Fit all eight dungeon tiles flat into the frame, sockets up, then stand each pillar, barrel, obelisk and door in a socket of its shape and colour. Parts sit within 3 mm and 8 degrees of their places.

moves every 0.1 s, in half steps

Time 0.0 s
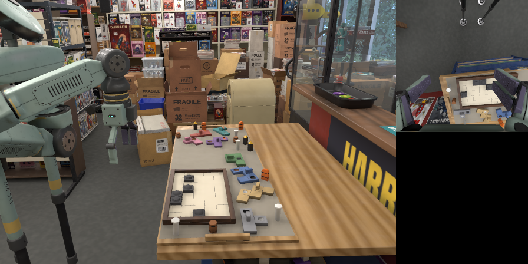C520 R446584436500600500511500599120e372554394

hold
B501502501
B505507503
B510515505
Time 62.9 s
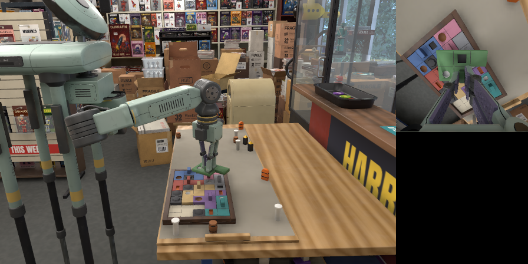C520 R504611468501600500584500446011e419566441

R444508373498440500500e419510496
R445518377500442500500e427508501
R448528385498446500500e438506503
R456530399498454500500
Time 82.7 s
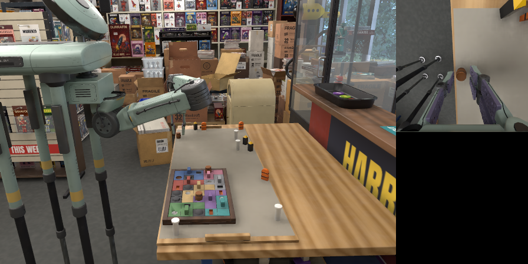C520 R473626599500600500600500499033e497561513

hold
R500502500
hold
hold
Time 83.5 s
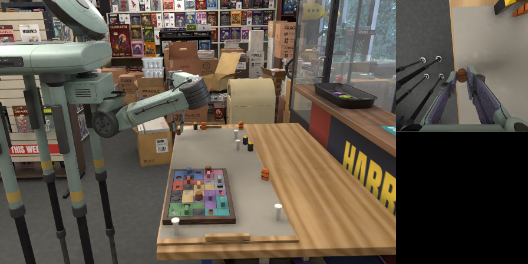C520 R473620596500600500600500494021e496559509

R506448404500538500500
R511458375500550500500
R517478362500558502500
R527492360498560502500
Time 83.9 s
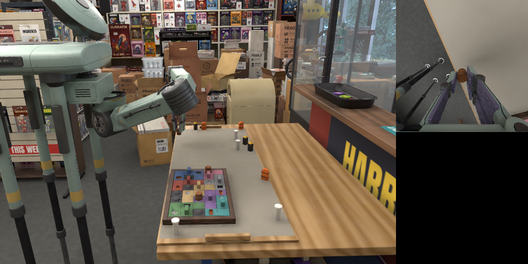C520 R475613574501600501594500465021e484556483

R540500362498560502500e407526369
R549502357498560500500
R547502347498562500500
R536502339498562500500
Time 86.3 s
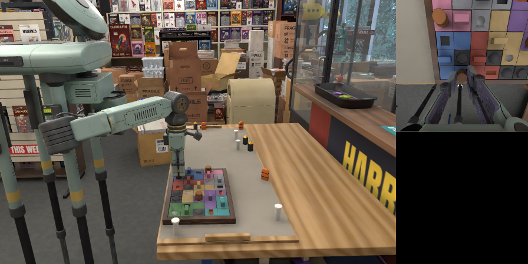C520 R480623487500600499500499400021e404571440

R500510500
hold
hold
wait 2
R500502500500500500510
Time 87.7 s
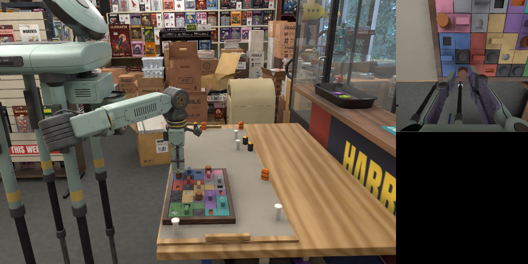C520 R480618488500600499500499400028e404569440

R508484541500498500500
R516496578
R521500610500496500500
R525500634502494500500
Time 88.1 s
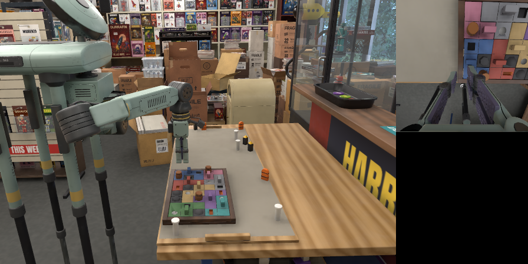C520 R483617505500600499502499400022e417563441

R526500644502494500500
R527500650502494500500e661478548
R527500648502494500500e663494562
R527502652502494500500e670514577
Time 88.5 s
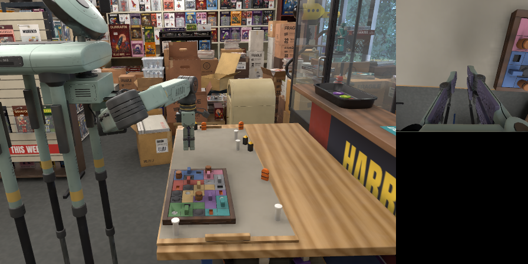C520 R488617535500600499506499400022e448557451

R526500646502496500500e652510592
R527500650502494500500e638498610
R528500643502494500500e623510619
R526500646502494498500e613520628
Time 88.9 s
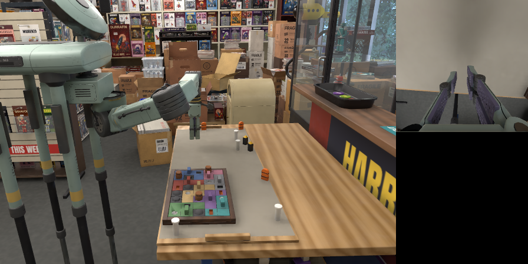C520 R494617565499600499510499401022e478558473

R526502646502494498500
R526500646
R528500645502494500500
R531500647502494500500
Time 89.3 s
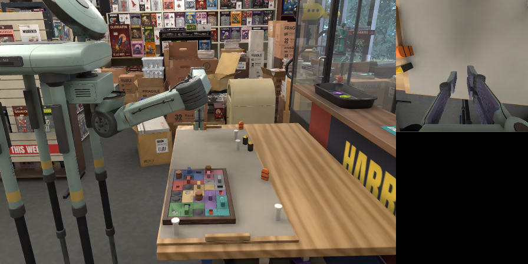C520 R498617592499600499514499401022e493558502

R530500643502494498500
R527500639502496498500
R525500626502496498500e510518620
R521500600e503516597
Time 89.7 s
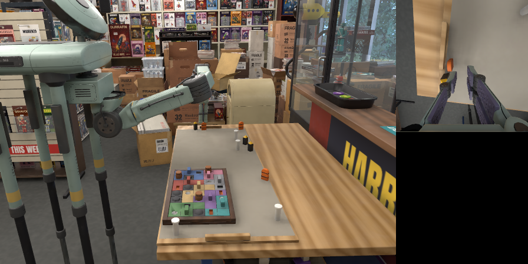C520 R504617623499600499518499402022e498560531

R515500558502498498500
R510500527
hold
R504502499502500500500
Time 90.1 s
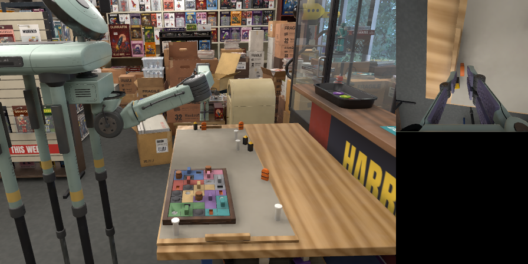C520 R505617628500600499518499402022e498561539

hold
hold
hold
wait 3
R502510498
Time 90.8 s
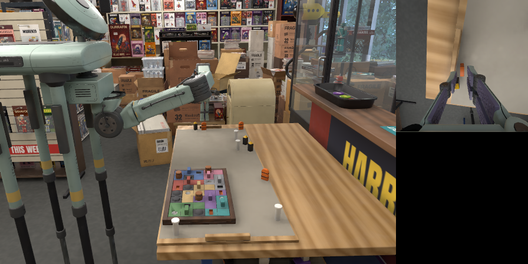C520 R505617628500600500518500402022e498561538

R500522498
R500534498
R500538500500500500478
R502528500
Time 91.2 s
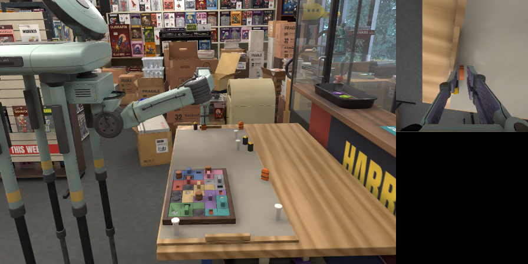C520 R505622628500600500518500402022e499563538

R500514500
hold
hold
R500500500
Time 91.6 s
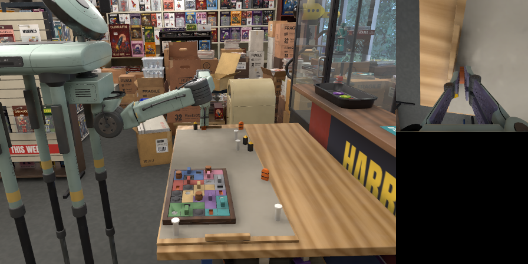C520 R505625628500600500518500402010e499564538

hold
hold
R498484490500498500500
R496466476500494500500
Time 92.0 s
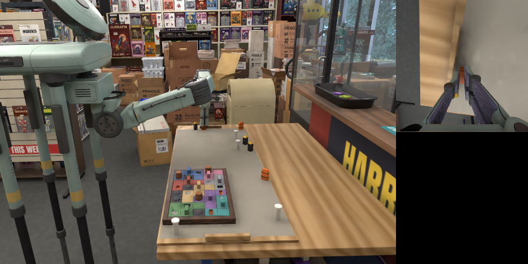C520 R505625628500600500518500402009e499564537

R491446441500484500500
R485436405500476500500
R481432377500470500500
R479436362500466502500
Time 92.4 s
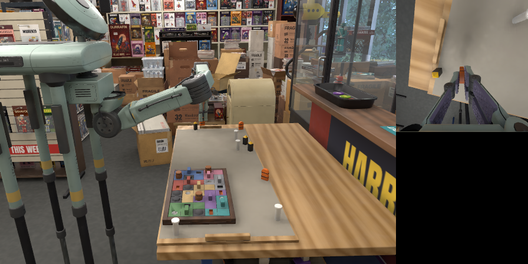C520 R503614614501600501530500405009e497557520

R476456358498464502500e473498366
R476476354498464502500e467516365
R476492356496464503500e462528370
R478498358496464501500
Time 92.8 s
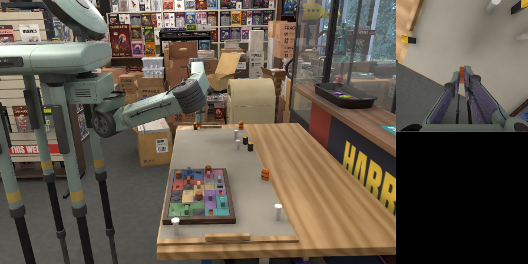C520 R498606585501600501553501415009e490559492

R478500354498464500500e431526367
R476502358498464502500e414514374
R476500354498464502500e396512376
R476500354498462502500e379504385
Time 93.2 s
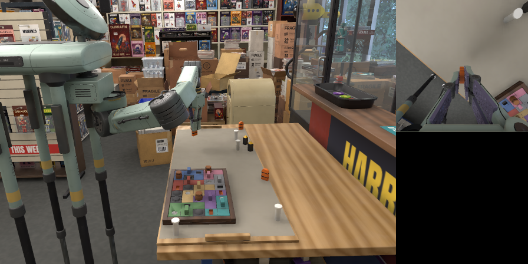C520 R493606553501600501574500433009e473563466

R478500354498464500500e361496396
R476500358498464500500e349490412
R476500354498464500500e347504426
R476500358498464502500e350508442
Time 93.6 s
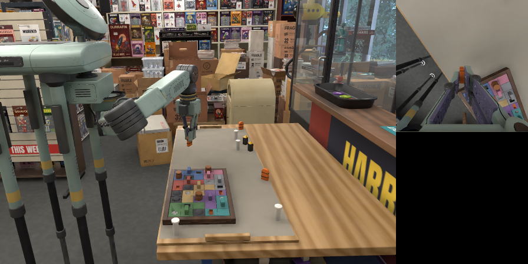C520 R489606527501600501587500451009e444564447

R478502354498464502500e348504458
R476504356498464500500e349496477
R476510356498464500500e355496490
R479520360498464500500e371494502
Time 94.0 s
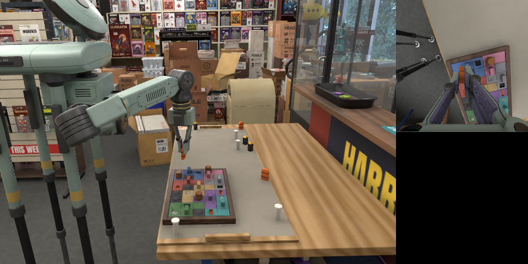C520 R483607494500600501597500478009e413565441

R480532368498466500500e394504506
R482540383498470500500e421526502
R488544421498480500500
R495542454498490500500
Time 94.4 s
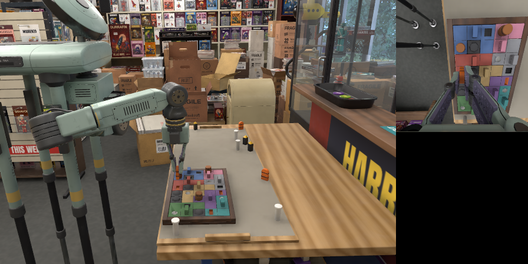C520 R480614472500600501600500498009e396569441

R499530482
R499516496
R500506500
hold
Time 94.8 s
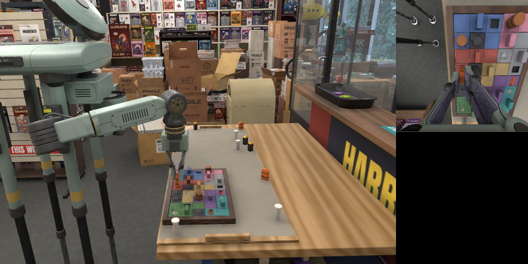C520 R479618469500600500600500499009e395572441

hold
hold
R500502502500498498500
R500506502502498498500
R500508502
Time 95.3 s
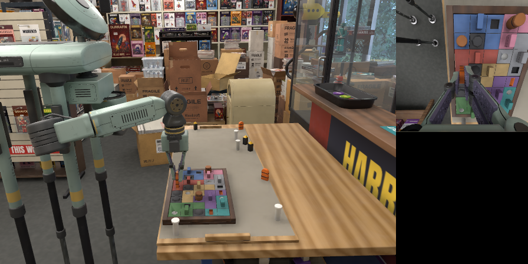C520 R480619470501600500600499500009e395572441

R500510500502500498500
R500510500
R500510500
R502510500
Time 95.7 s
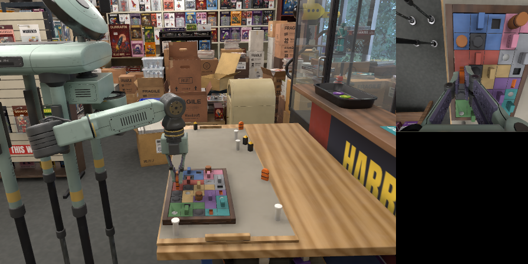C520 R480621470502600501600498500009e394574441

R500510500
R500508500
hold
hold
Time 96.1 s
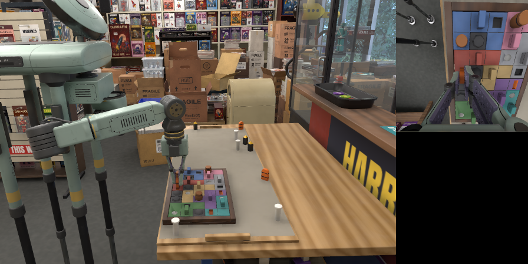C520 R480622470502600501600498500009e394575440

R500502500500500500510
R500502500500500500507
hold
hold
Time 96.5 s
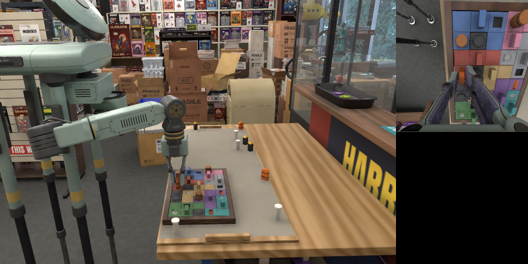C520 R480622470502600500600498500016e394575440

R500492500
R500480500
R500466502
R502454502
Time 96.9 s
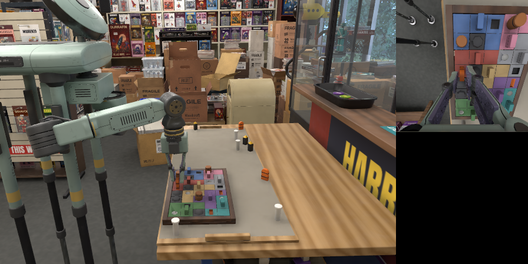C520 R480619470502600501600498500016e394573441

R506456513500504502506
R517470534500508502500
R532488566500514500500
R547496596500520500500
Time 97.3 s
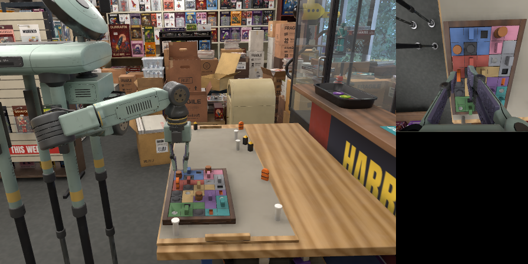C520 R483612476501600500600499495022e401567441

R554500615500524500500
R559502622500526500500
R559500622502526500500
R560500626502528500500e636480528
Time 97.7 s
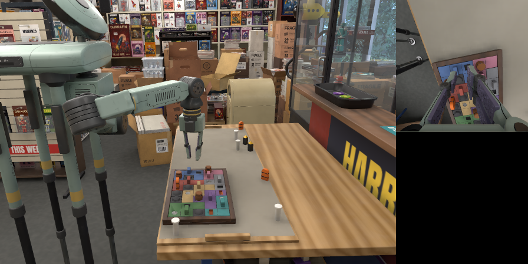C520 R495612501501600500597499477022e424557444

R559500622502528500500e639498535
R560502626502528500500e644512545
R559500624502526500500e631498561
R559500624502526498500e630510571
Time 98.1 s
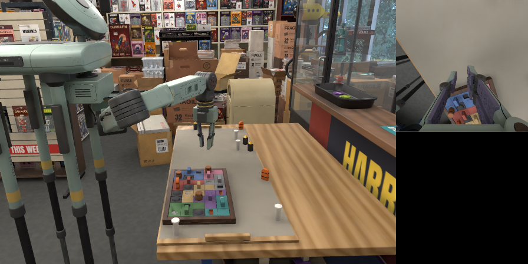C520 R507612526500600500591500459022e453556454

R561498624500528498500e624508580
R561502624500528500500
R561500624502528500500e596494599
R562500626502528498500e595516605
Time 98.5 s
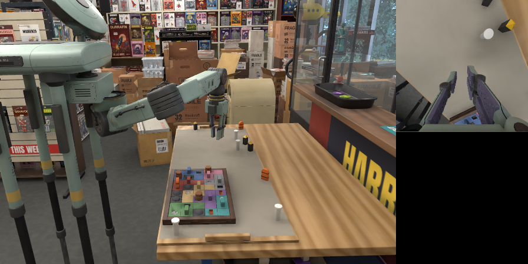C520 R519612552500600500582500442022e476556472

R561500622502526498500e583518607
R559502622502526498500e572510614
R561500624500528498500
R561500624500528498500
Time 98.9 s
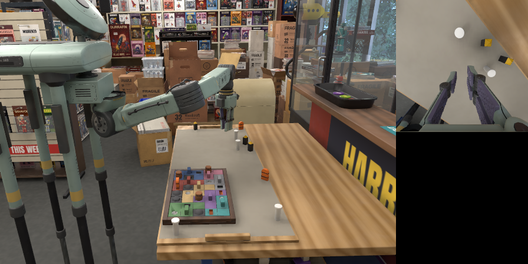C520 R529612574500600500571500430022e492559496

R563502624502528498500
R561508622502526498500
R561512620502526498500
R563516624500528498500
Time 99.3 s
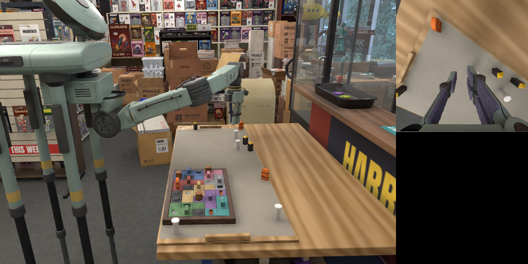C520 R543613602499600500554500416022e498561525

R560518616500526498500
R554518603502522498500
R545514582502518498500
R530510550502512498500
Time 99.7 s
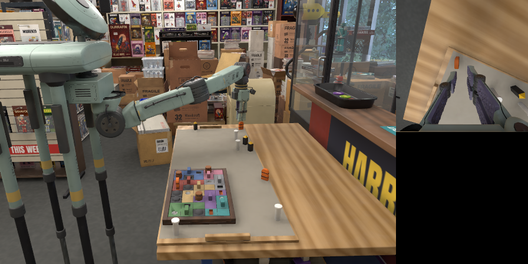C520 R552616622499600500541500409022e496567556

R516506524499506496500
hold
hold
R504500497
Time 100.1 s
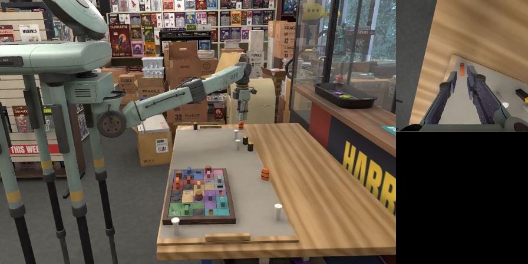C520 R555617627500600500538499407022e494569562

hold
hold
R500510498
R500522498
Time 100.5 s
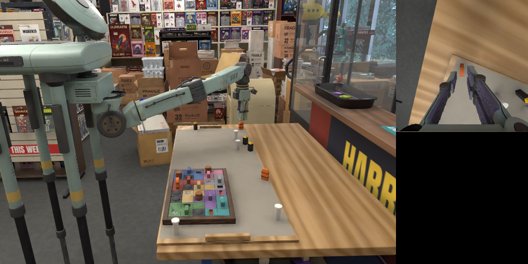C520 R555618627500600500538499407022e494569562

R500534498
R500540500500500500478
R500530500
R500514500
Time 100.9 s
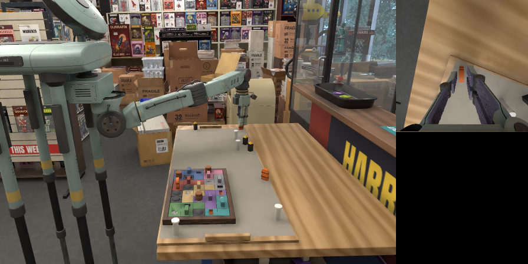C520 R555625627500600499538499407018e495572560

hold
hold
hold
R499484492
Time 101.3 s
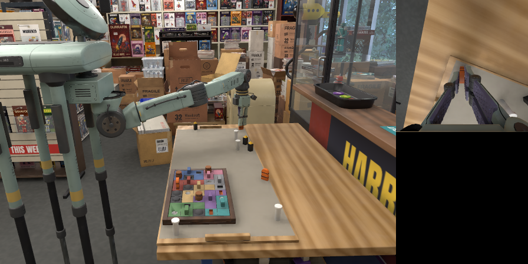C520 R555625627500600500537499407009e495572559

R494464477500496500500
R487444441502488500500
R477436404500480502500e515444376
R471432375500476502500
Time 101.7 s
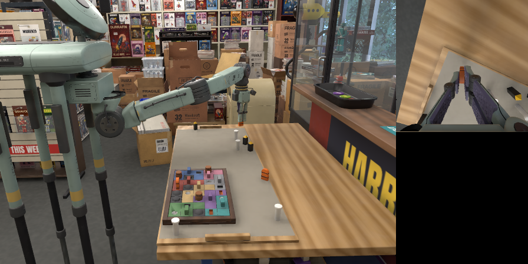C520 R553616616501600500544499410009e498564544

R467436363500472502500
R466456356500470502500
R465476354499470504500
R465492354499470504500
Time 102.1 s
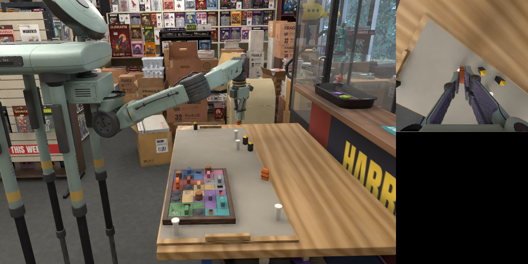C520 R546606588501600501561500421009e495556513

R466498356498470502500
R465500354498470502500
R466500357498472502500
R465502354498470502500
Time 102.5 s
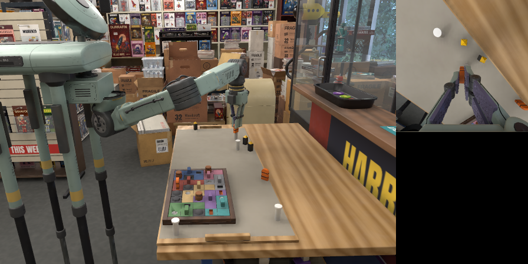C520 R539606559501600500576499435009e485555486

R465502354500470502500
R465500352500470502500
R465500354498470502500
R465500354498470502500
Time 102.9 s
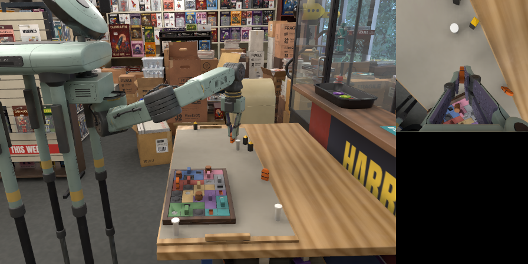C520 R532606529501600500588499452009e469558464

R466500357498470502500
R466502356498470502500
R466504356500472500500
R466512356500472500500e406510452
